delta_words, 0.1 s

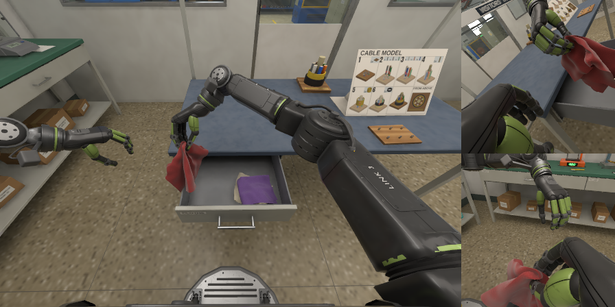R -136 366 354, -6 82 -57, -100 -2 8, 0, tips 15 43 122, 21 58 125, 4 58 125, -13 53 121, -28 55 109. L -340 397 345, 27 96 9, -68 26 -69, 41, tips 15 -19 124, 21 -75 125, 4 -75 125, -13 -75 122, -28 -78 110. Base. Head 0 48. Camera 1318, 0 74 67, 100 0 0

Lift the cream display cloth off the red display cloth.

R right 6 up 13 away 4 cw 3 close 1t503516493i499487495m500495498r500500500l500500500 L right 7 up 3 away 2 tipnear 3 ccw 2 tipright 6 open 1t500500500i500500500m500501500r500500500l500500500 B500500500 E501500
